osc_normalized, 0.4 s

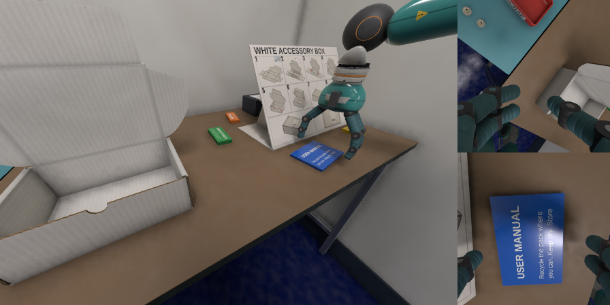R 383 -437 846, 0 -1 -100, -98 -17 0, 111, tips 0 -65 145, 12 64 147, -12 64 147. L 397 339 1030, 30 -30 -90, 57 -70 42, 29, tips 0 23 146, 12 -22 146, -12 -22 146. Base. Head -28 33. Camera 186 -42 1045, 74 -39 -55, -47 -88 0

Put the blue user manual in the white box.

[0.000, -0.001, -0.035, 0.000, 0.000, 0.000, -0.78, 0.000, 0.000, 0.000, 0.000, 0.000, 0.000, 0.000, 0.000, 0.000, 0.000, 0.000, 0.000, 0.000, 0.000, 0.000, 0.54, 0.000, 0.000, 0.000, 0.000, 0.000, 0.000, 0.000, 0.000, 0.000, 0.000, 0.000, 0.000, 0.000, 0.000]
